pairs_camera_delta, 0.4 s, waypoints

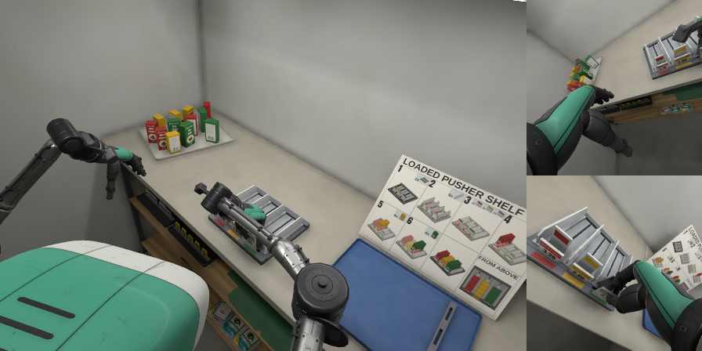R -43 173 912, 4 85 53, 70 -40 59, 0, tips 15 37 124, 24 52 125, 7 52 125, -10 43 56, -22 42 51. L -377 21 842, -6 80 60, -42 53 -74, 96, tips 15 12 123, 21 -106 124, 4 -106 125, -12 -107 122, -28 -104 102. Base. Camera 772, 6 -80 -60

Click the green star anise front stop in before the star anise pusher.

R: position x=-8 y=+1 z=-6 rotation rx=-2.9 ry=+1.4 rz=-2.2 grip=-1 thumb thumb_x=+2 thumb_y=+13 thumb_z=-4 index index_x=-2 index_y=-6 index_z=-2 middle middle_x=-1 middle_y=-6 middle_z=-4 ring ring_x=+0 ring_y=+0 ring_z=+0 little little_x=+0 little_y=+0 little_z=+0 | L: position x=+0 y=+0 z=+0 | base forward=+0 left=+0 turn_left=+0.0
